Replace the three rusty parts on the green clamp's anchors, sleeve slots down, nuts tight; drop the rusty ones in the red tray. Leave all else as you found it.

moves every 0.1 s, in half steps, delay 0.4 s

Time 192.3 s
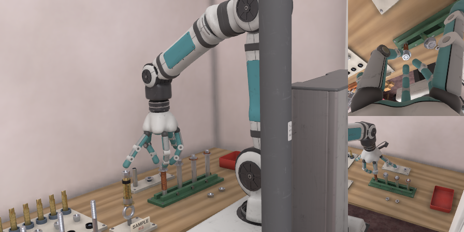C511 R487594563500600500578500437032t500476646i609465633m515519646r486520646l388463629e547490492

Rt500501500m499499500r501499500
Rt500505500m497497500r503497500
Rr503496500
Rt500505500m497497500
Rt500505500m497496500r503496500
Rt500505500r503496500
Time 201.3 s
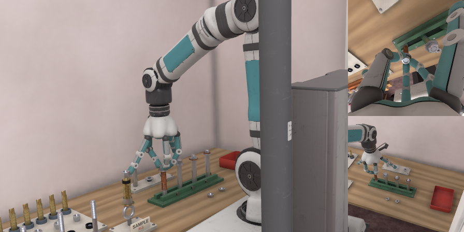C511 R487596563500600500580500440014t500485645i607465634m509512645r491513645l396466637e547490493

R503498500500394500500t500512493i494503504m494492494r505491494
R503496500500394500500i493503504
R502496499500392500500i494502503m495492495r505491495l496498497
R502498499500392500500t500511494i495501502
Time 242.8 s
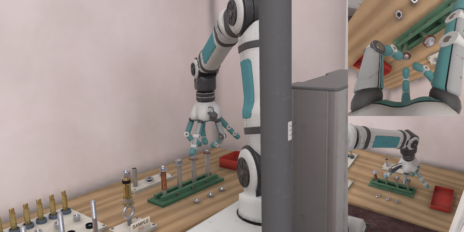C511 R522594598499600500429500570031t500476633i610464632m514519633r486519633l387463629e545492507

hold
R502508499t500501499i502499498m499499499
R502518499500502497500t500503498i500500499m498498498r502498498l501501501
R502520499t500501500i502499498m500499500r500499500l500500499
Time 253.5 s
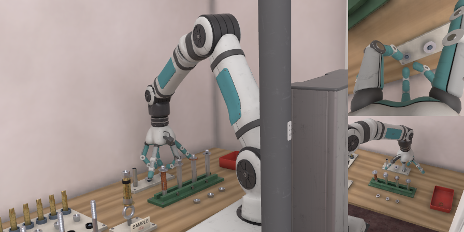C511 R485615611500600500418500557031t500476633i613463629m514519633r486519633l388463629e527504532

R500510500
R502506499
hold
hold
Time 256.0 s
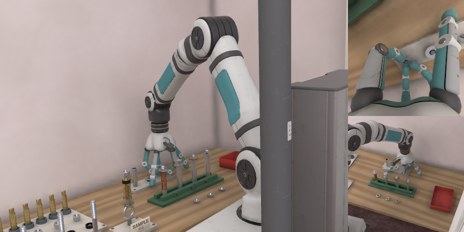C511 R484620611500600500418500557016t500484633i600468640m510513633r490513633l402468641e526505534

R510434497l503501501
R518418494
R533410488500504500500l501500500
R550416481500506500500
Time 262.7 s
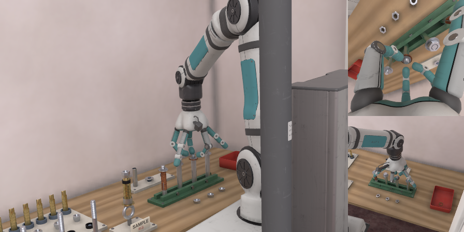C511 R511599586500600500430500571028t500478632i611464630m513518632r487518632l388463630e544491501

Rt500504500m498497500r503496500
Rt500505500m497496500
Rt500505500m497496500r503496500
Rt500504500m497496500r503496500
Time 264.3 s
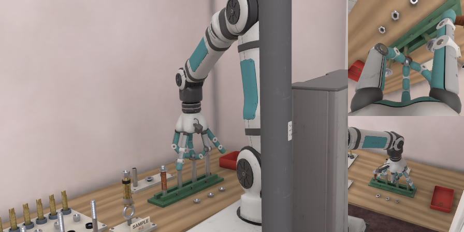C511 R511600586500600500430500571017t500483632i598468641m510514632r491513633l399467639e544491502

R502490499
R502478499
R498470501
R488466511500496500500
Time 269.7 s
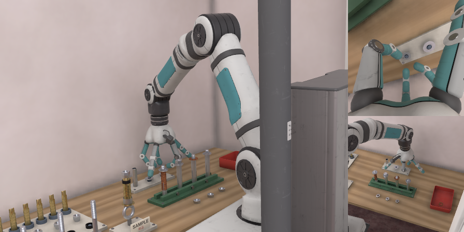C511 R485612611500600500418500557037t500473633i613463629m515521633r484522633l387463629e527503531

R570476434500516500500
R569494435500516500500
R561502441499512498500
R549508452499510498500
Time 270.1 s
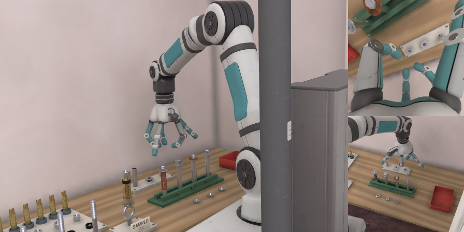C511 R490595606500600500419500559037t500473632i613463629m515522633r484522633l387463629e534496519

R535512467
R521514482
R508514494
R502510499
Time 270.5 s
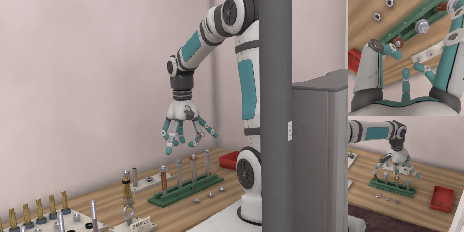C511 R506591591500600501427499569037t500473632i613463629m515522633r484522633l387463629e543491503

R500508500
R500504500500502500500
hold
hold
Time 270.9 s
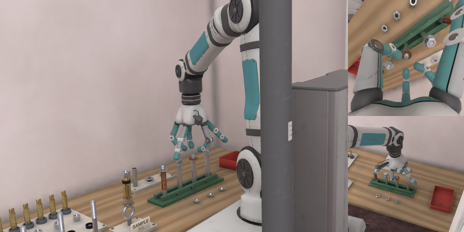C511 R511594586500600501429500570037t500473632i613463629m515522633r484522633l387463629e545490499

hold
R502510499t500501500m499499499r501499499
R502522499t500504498i497501502m498497498r502497498l501500501
R503524500t500501500i501500500m499499500r500499500l500500499
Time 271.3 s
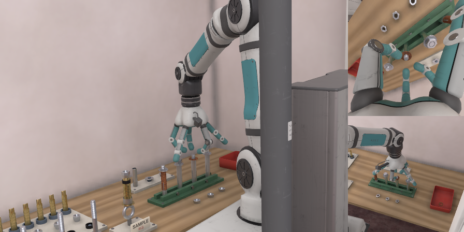C511 R510595586500600500430500571037t500473632i613463629m515522633r484522633l387463629e545491500

R503518500t500502499i499500501m499498499r501498499l501500501
R502512499t500500501i502499499m501500501r500500501l499500499
R502506499t500500501l497499497
Rl498499498
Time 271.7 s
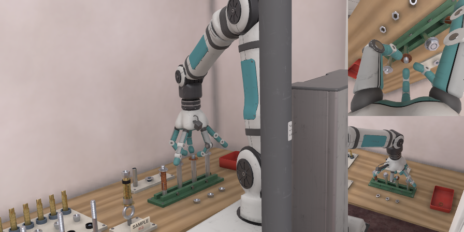C511 R511599586500600500430500571034t500475632i611464630m514520632r485521632l388463630e544491501

Rl498499498
Rt500502500m498499500r501499500
Rt500505500m496496500r503496500l499500499
Rt500508500m495493500r505493500
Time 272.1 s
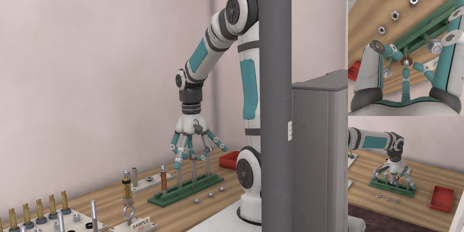C511 R511601586500600500430500571033t500475632i613463629m515520633r485520632l389464631e544491502

Rt500505500m497495500r503496500
Rt500505500m497495500r503496500
Rt500501499m499498498r501499499
R500502500t500503497i500500499m498496497r502498498l499500499
Rt500505496i497501503m497495496r503496497l503501503
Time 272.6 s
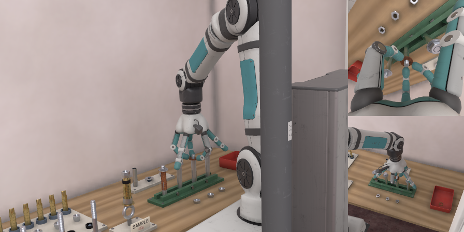C511 R511601586500600500430500571025t500480633i611464631m512517633r487517633l388464630e544491502

Ri494502505l506502505
Rt500505497i494502505l507502506
Ri494502505l506502505
Ri494502505l504501503
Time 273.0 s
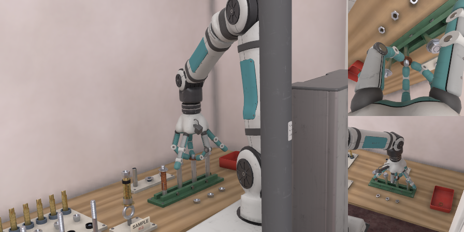C511 R511601586500600500430500571022t500480633i610464632m511516634r489516633l390464632e544491502

hold
hold
R502494499
R502488499
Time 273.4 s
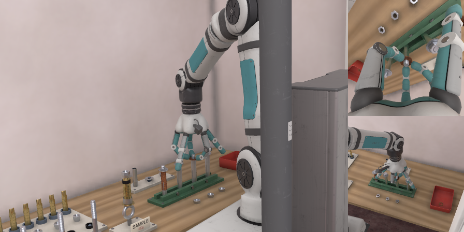C511 R511601586500600500430500571022t500480633i603466637m512516634r489515633l398467638e544491502

R502476499
R504468502
R514466512500502500500
R529470526498506501500
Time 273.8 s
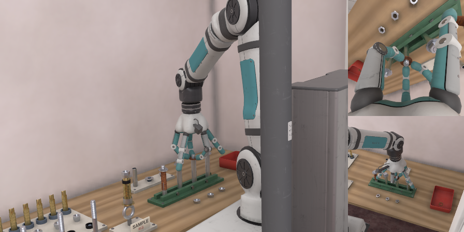C511 R511600586500600500430500571022t500480633i600467640m512516634r489515633l399467639e544491502

R549476546498514501500
R563484563500522500500
R572490571500524500500
R576496573500526500500
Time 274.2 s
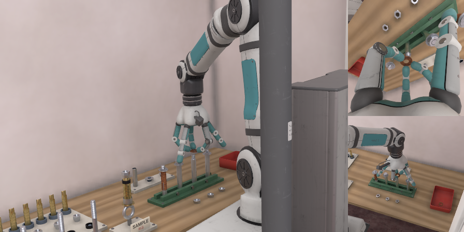C511 R512594588500600500430500572022t500480633i600467640m512516634r489515633l399467639e545491500

R576498573502526499500
R576500573502526499500
R576504573502526499500
R575510572502526499500
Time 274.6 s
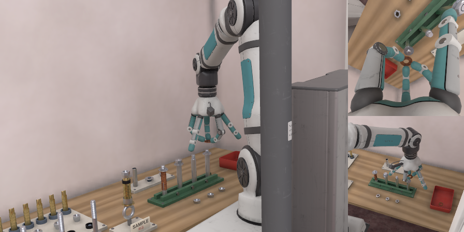C511 R526591602499600499442500582022t500480633i600467640m512516634r489515633l399467639e545492507

R572524568502524499500
R566540563502520499500
R550558548
R535568531
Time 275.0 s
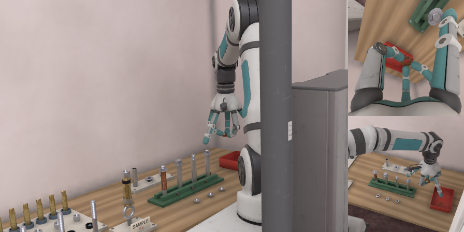C511 R542592618499600500460500592022t500480633i600467640m512516634r489515633l399467639e547495520

R518560514500500500500
R505546504
R499528498502500499500
R499516496
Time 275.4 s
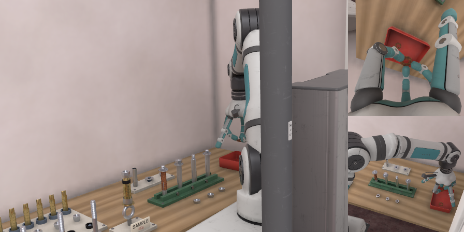C511 R555602630500600500470500596022t500480633i600467640m512516634r489515633l399467639e551502534

R500508497
Rm496497497r502496496l501501501
hold
Rt500504497l501500500
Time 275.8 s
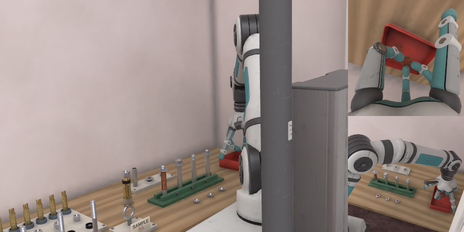C511 R557611632500600500471500596022t500480633i600467640m512516634r489515633l399467639e552505540

Rt500503498i501500499m498497498r502497498l499499499
Ri502500498l497499498
hold
Ri499500500l495499496
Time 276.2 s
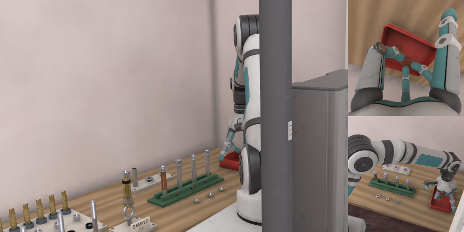C511 R557612632500600500471500596022t500481633i600467640m511516634r488515633l400468640e552505540

Ri497501502
R498498497
hold
hold
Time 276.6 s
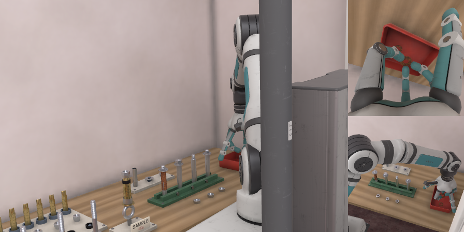C511 R557612632500600500471500596022t500480633i601468639m511516633r488515633l399467639e552505540

hold
Rt500502499m499499499r501499499l497499498
R500498497500498500500t500500499m500499500r500499500l499500500
R500498497500500500500t500499500m500501500r500501500
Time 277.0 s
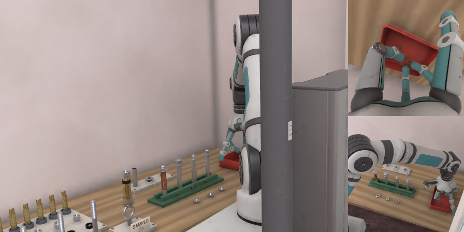C511 R556612632500600500471500596022t500480633i598468641m511516633r488515633l401468641e552505540

Rm501501500r499501500
Rt500498500m501502500r499502500
Rt500496500i507498495m503504500r498504500l494498495
Rt500493500i511496492m505506500r496506500l491497493
Ri512496491m504505499r496506500l491497493
Ri509497493l492497493
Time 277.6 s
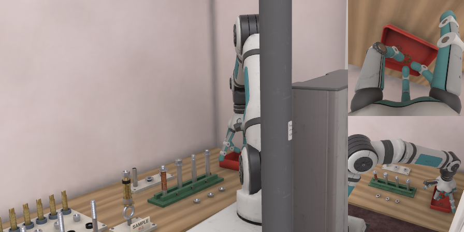C511 R556612631500600500470500596023t500480633i597468641m511516634r488515633l401468641e552505540

Ri505498495r499502500l494498495
R502496499i503499497r501500500l496498496
R502486499r501499500
R499470496t500501500i504499496m500499500
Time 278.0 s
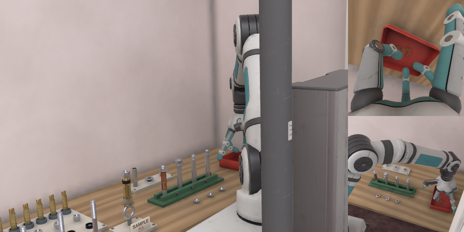C511 R556612631500600500471500596036t500474633i607465635m515521633r485521633l393466635e552505540

R493444490i504499496
R484424482
R464422462500496500500
R443434443500490500500
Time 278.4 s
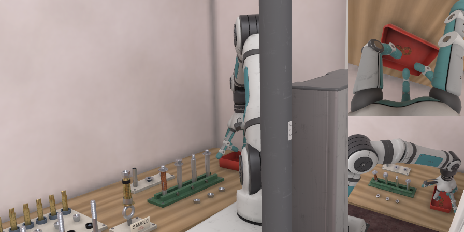C511 R556611632500600500470500596039t500472633i609464632m516522633r484522633l388464630e552505539

R429456430500486500500
R426474426500484500500
R425488421498482501500
R422494421498482501500
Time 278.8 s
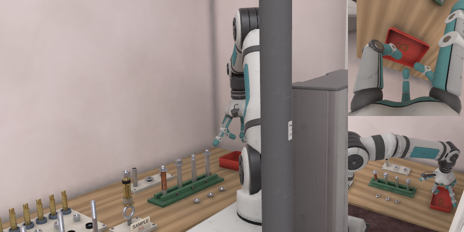C511 R552597627500600500470500595037t500473633i610464632m516522633r484522633l388463629e550500531

R422498421498482501500
R422500421500482500500
R423500422500482500500
R423498422498482501500
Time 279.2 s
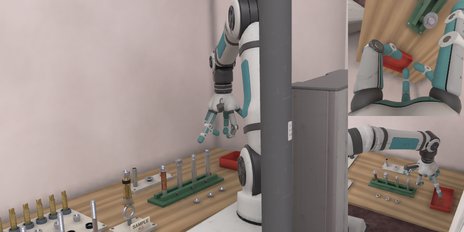C511 R536591612500600500458500591037t500473633i610464632m516522633r484522633l388463629e546494516

R423498422498482501500
R423498422498482501500
R423500422498480501500
R424502424498482501500
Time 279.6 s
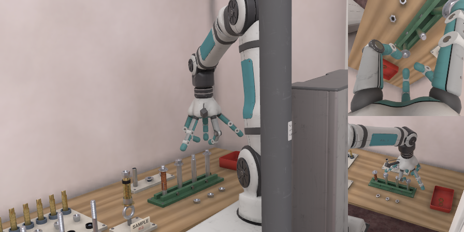C511 R519591595501600501447500585037t500473633i610464632m516522633r484522633l388463629e545491503

R431502429498486501500
R441504439498490501500
R455508456
R469512471
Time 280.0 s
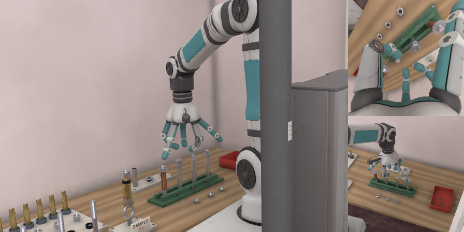C511 R502591578501600501435500576037t500473633i610464632m516522633r484522633l388463629e546490494

R485514486500500503500
R498512497
R503508500
R501506502
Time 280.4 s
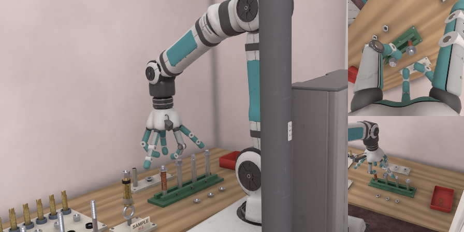C511 R489592564501600501429500571037t500473633i610464632m516522633r484522633l388463629e548490491

hold
hold
hold
hold
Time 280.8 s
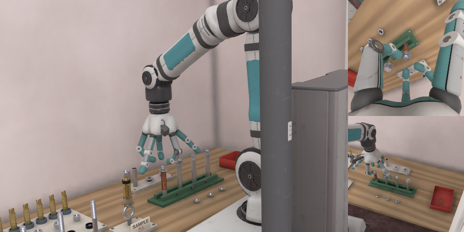C511 R487595563500600500429500571037t500473633i610464632m516522633r484522633l388463629e547490492

hold
R504500502
hold
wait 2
R502510499t500501500i503499497
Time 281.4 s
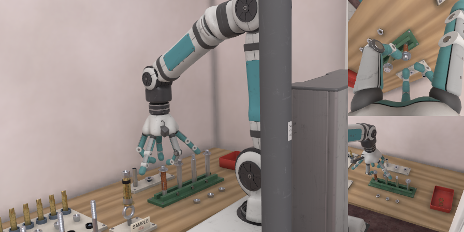C511 R487595563500600500429500571037t500473633i610464632m516522633r484522633l388463629e547490492

R502522499t500503498i501499499m498498499r502498499l502501502
R501524502t500501500i503499497m499499500r501499500l499500500
R501518502t500501499r501499499
R503512500t500500501r500499500
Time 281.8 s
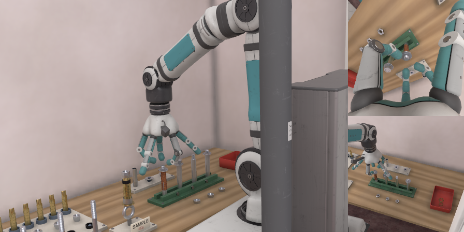C511 R487596563500600500430500571037t500473633i610464632m516522633r484522633l388463629e547490492

R502506499i503499497
hold
hold
Rt500502500i502499498m499499500r501499500
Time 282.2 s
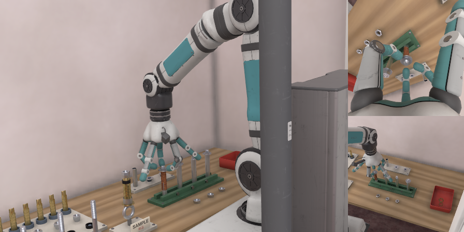C511 R487600563500600500429500571034t500475632i610464631m515521632r486520632l387463629e545490494

Rt500505500m497496500r503496500
Rt500508500m495493500r505494500
Rt500505500m494492500r503496500
Rt500505500m497496500r503496500
Rt500501499i501500499m499499499r501499499
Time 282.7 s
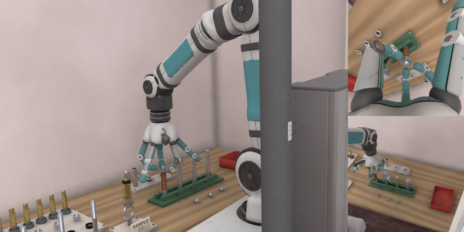C511 R487601563500600500429500571032t500476633i611464631m515520632r486519632l388464630e545490494

Rt500503497i500501500m499498497r502498498l501500500
Rt500504496i496502504m498497496r503496496l504501504
Rt500503498i494502505m499498498r502497498l506502505
hold
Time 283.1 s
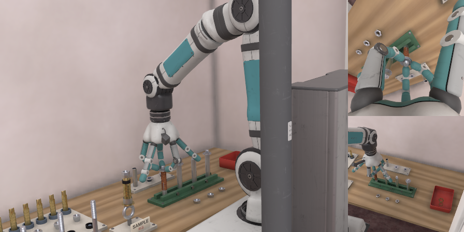C511 R487601563500600500429500571021t500481634i612463630m511515634r489515633l388464630e545490494

Ri497501503l503501502
Ri496501503r501497498l504501503
Ri497501502l505502503
Ri499500501l505502503
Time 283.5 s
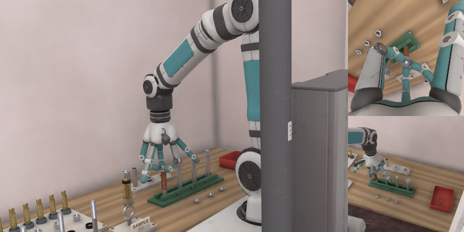C511 R487601563500600500429500571022t500481633i606466635m512516633r489516633l394465635e545490494

hold
Rl504501502
R501494502
R501488502
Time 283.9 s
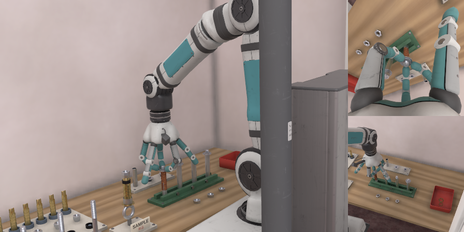C511 R487601563500600500429500571022t500481633i600468640m511516633r489515633l399467638e545490494

R503476500
R504468502
R513464511
R524466522
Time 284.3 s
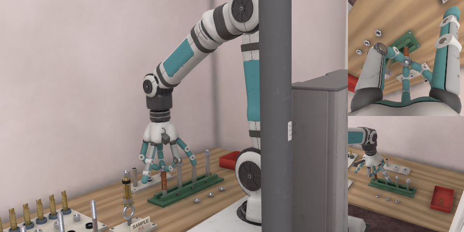C511 R487600563500600500429500571022t500481633i603467638m511516633r489515633l403468641e545490494

R542474541
R559484556
R566494563
R565500564l501500501
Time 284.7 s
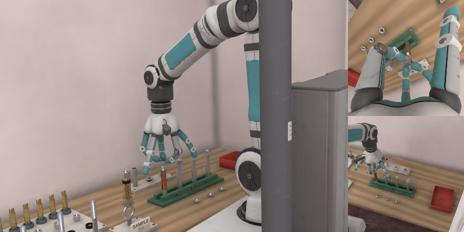C511 R489594564500600500429500571022t500481633i603467638m511516633r489515633l403468641e547490492

R557502557t500504497i499500500m498497498r502497497l502501502
R549506546r502496497l504501503
R534512532i499500501m498498498l504502502
R523518521t500503498r501497498l503501501
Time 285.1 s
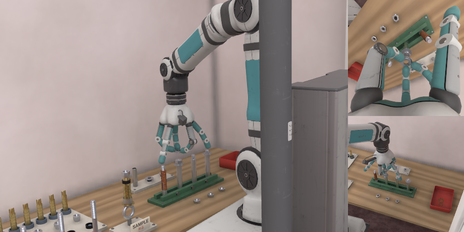C511 R501591576499600500429500571022t500481633i603467638m511516633r489515633l403468641e547490493

R512518509i504499497m499498499l500500499
R504514502i504499497l497499499
R500508500i504499497l496499498
R500504500
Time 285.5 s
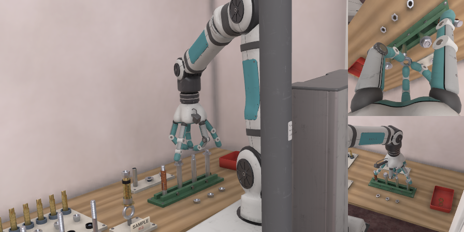C511 R509593585499600500429500571022t500481633i598468641m511515633r489515633l406469643e545490498

hold
hold
hold
R502500499
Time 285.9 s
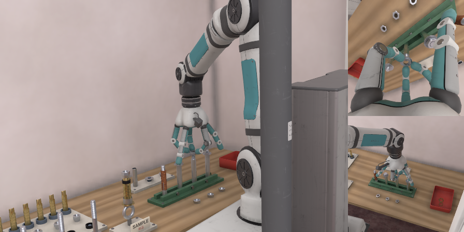C511 R511596586500600500429500571022t500481633i600468640m511515633r489515633l405469642e545491500

R502502499
R502504499
R502506499
R500506500
R500504500
R502504499
